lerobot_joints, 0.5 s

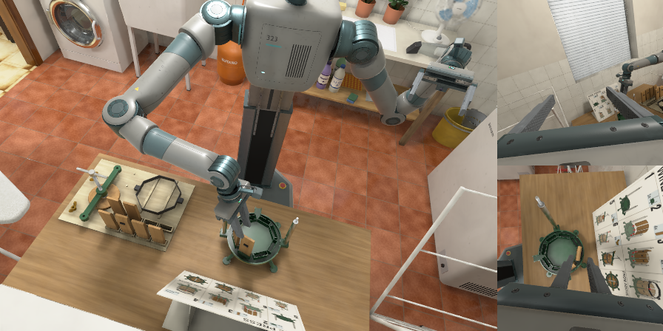R joints 69 35 -80 105 -109 73 4, 613 -75 247, 15 30 -94, 90 -43 1, 34. L joints -11 37 85 143 -64 82 -16, 322 434 605, 87 -49 -7, -49 -86 -16, 128. Torso joints 882. Base. Camera 1039 -125 1148, -60 4 -80, -7 99 11
{"right_j1.pos": 69.0, "right_j2.pos": 34.5, "right_j3.pos": -80.1, "right_j4.pos": 104.9, "right_j5.pos": -109.3, "right_j6.pos": 72.6, "right_j7.pos": 4.1, "right_grip.pos": 27, "left_j1.pos": -10.6, "left_j2.pos": 36.7, "left_j3.pos": 85.3, "left_j4.pos": 142.7, "left_j5.pos": -64.4, "left_j6.pos": 82.4, "left_j7.pos": -16.3, "left_grip.pos": 100, "t1.pos": 881.9, "forward.pos": 0.0, "left.pos": 0.0, "turn_left.pos": 0.0}

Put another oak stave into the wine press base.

{"right_j1.pos": 72.8, "right_j2.pos": 47.7, "right_j3.pos": -79.9, "right_j4.pos": 110.7, "right_j5.pos": -100.4, "right_j6.pos": 77.9, "right_j7.pos": -7.2, "right_grip.pos": 27, "left_j1.pos": -10.6, "left_j2.pos": 36.6, "left_j3.pos": 85.3, "left_j4.pos": 142.7, "left_j5.pos": -64.4, "left_j6.pos": 82.5, "left_j7.pos": -16.3, "left_grip.pos": 100, "t1.pos": 882.5, "forward.pos": 0.0, "left.pos": 0.0, "turn_left.pos": 0.0}
